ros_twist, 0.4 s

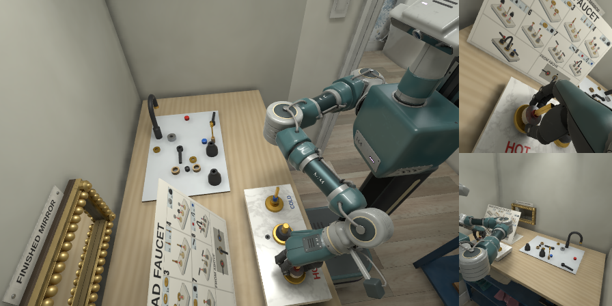R 392 290 85, 2 2 -100, 99 -14 2, 30, tips 13 23 125, 24 68 125, 6 68 125, -10 43 56, -22 42 51. Base. Camera 566 456 717, -7 -67 -74, -99 12 -2

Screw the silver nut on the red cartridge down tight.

twist: {linear: {x: 0.001, y: 0.000, z: -0.002}, angular: {x: 0.01, y: 0.00, z: -0.01}}
gripper: {position: 0.031}
thumb: {thumb_x: -0.009, thumb_y: -0.038, thumb_z: 0.007}
index: {index_x: 0.000, index_y: 0.015, index_z: 0.004}
middle: {middle_x: 0.000, middle_y: 0.011, middle_z: 0.003}
ring: {ring_x: 0.000, ring_y: 0.000, ring_z: 0.000}
little: {little_x: 0.000, little_y: 0.000, little_z: 0.000}
cmd_vel: {linear: {x: 0.000, y: 0.000}, angular: {z: 0.000}}
